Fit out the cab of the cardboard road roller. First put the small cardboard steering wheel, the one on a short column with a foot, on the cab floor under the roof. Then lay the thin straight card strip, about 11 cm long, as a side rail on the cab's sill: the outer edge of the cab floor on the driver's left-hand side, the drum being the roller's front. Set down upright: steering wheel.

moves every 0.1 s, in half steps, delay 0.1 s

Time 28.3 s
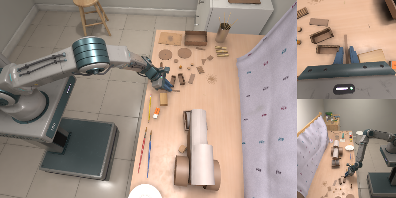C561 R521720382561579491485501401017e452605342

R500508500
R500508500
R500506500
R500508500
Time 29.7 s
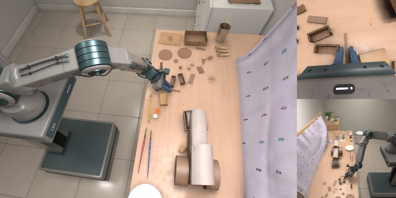C561 R521722382561579491485500401017e453607342

R500500500500500500497
hold
R500500500500500500497
hold
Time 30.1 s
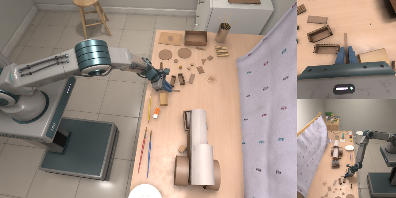C561 R521722382561579491485500401008e453607342

R500500500500500500497
hold
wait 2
R500492497
R501484496500498500500
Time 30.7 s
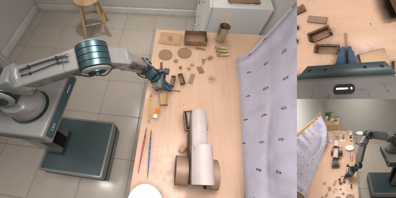C561 R521722382561579491485500401008e453607342

R504470488500494497500
R508460479499490494500
R515450462499484487500
R516446445500478483500
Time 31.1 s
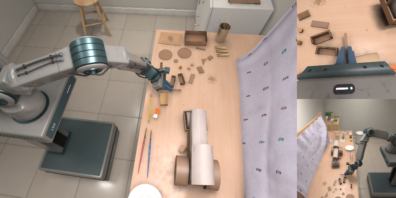C561 R522716379564577494490500400008e451603339

R517446434499474480500
R517448431499470477500
R513450429498470474500
R509450428497470473500
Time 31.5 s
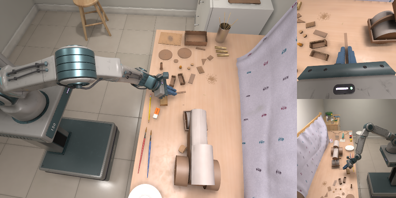C561 R526705366574566507510499400008e448595323

R503450429494472474500
R498454430493472475500
R493456429490472476500
R492460428487470476500
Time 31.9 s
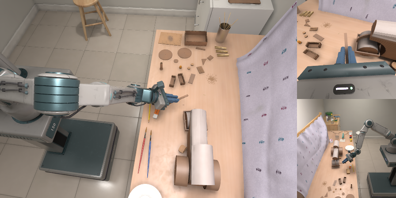C561 R526694350583553520528491405008e442594301

R492462428486470478500
R490468427484472481500
R491470425480472483500e445502425
R491476425477472484500e446506430
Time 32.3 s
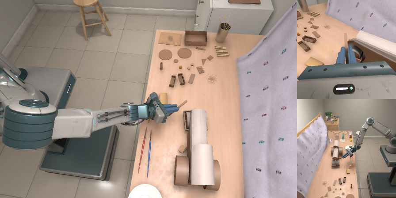C561 R524687335584543531545475414008e431594282

R494480425476472486500e443514431
R494486425476472488500e441528427
R496486426475472490500
R497492432475472490500
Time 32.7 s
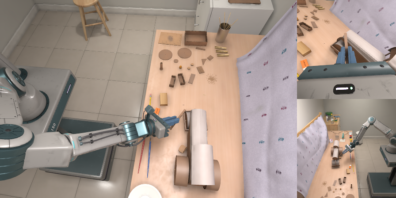C561 R523683319581542541557457430008e419596268

R497498449480478493500e429602413
R499500463486486495500
R503498475491490496500e433660436
R503496468491492496500
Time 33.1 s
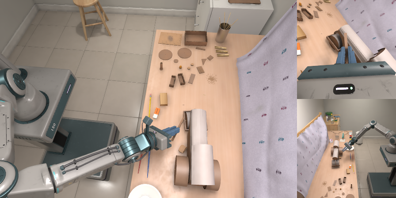C561 R522682309577544546564446445008e405616251

R500496466491492496500
R500496461487488494500e470596491
R502504445480480493500e472602498
R503512426476474493500e488586506
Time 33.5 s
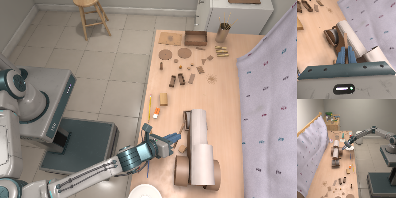C561 R523682301575546548566440455008e396640245

R505514423474472492500e500558510
R507516427476474493500e511540512
R509518431477476494500e520526514
R510518444480480493500
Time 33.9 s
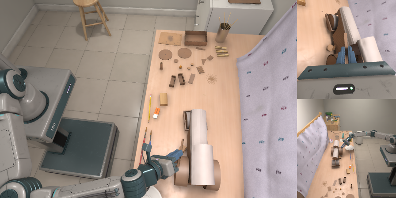C561 R524685285568551553569430479008e395655247

R509512462486486495500
R506508477492492497500
R502502490496496499500
hold
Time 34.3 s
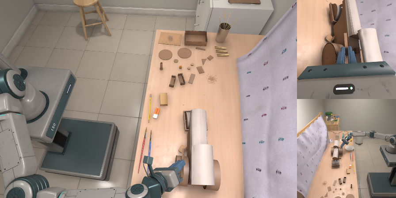C561 R525688278564553555568427492008e399657249

hold
R500500500
R506500499
R514500498500502500500
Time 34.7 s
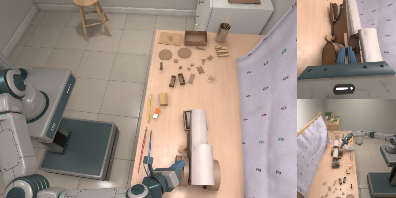C561 R525688278564554555568427492008e399656249

R524500497
R530500496
R530504496
R522510496498502499500
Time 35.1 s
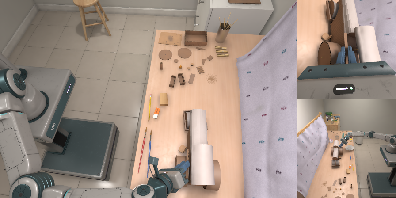C561 R530688277564554555568427492008e404656251

R514512498
R508508499
R504504501
hold
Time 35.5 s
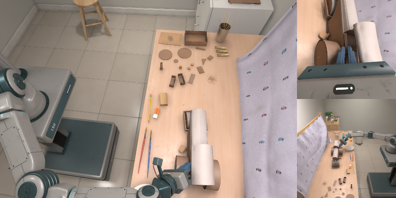C561 R533690277565554554568427492008e407656252

R500500500
hold
hold
R500500500500500500506
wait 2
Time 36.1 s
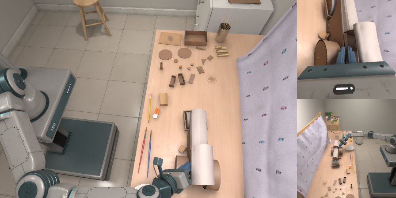C561 R533690277565554554568427492014e407656253

hold
R497496500
R492492501e492506497
R482484502e482500490
R469474505e469490481
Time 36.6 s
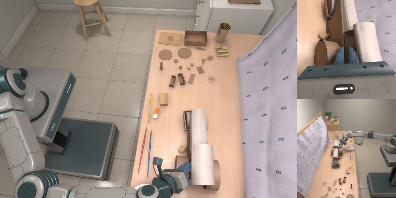C561 R533689277565554554568427492014e406656252

R458460505e455480473
R447450506e449480472
R441446507e445474471
R440444509
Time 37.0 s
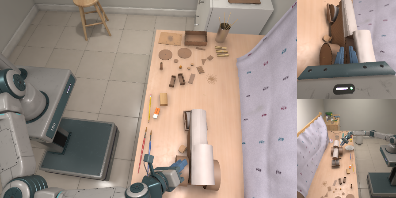C561 R524681278565554554568427492014e398653247

R445452508502498501540
R461462504502498501540
R476478503500498500540
R490490503500500500526
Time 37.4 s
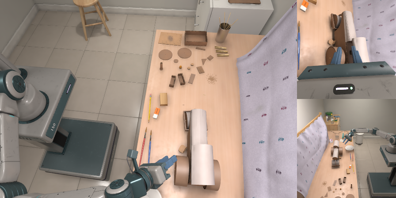C561 R514671279565554554568427492044e387647243

hold
hold
hold
hold
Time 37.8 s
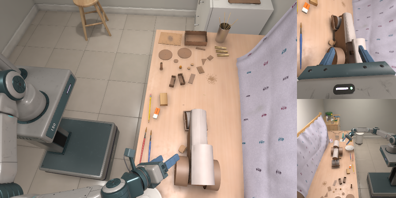C561 R512670279565554554568427492070e386646242

hold
hold
hold
hold
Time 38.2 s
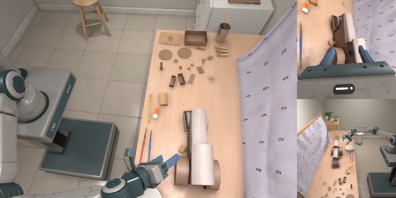C561 R512670279565554554568427492070e386646242

hold
hold
hold
hold
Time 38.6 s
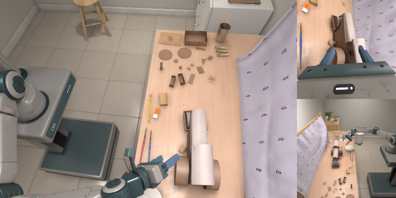C561 R512670279565554554568427492070e386646242

done
